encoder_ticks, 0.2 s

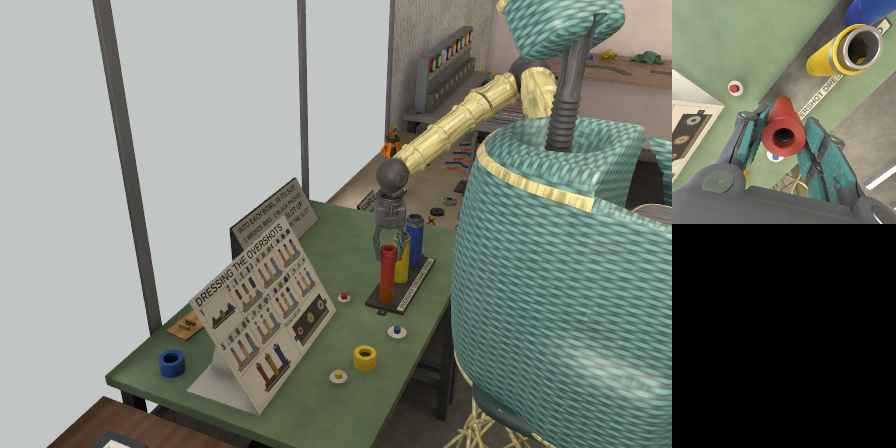R joints 112 60 47 131 -98 -66 124, 531 -267 174, 0 -1 -100, -82 -57 0, 46. Torso joints 831. Base. Camera -237 1031 1064, 52 -71 -47, -81 -59 0
3318,2729,2588,3544,933,1301,3464,46,831,0,0,2048

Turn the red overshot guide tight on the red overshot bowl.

3317,2729,2588,3544,933,1301,3470,58,831,0,0,2048
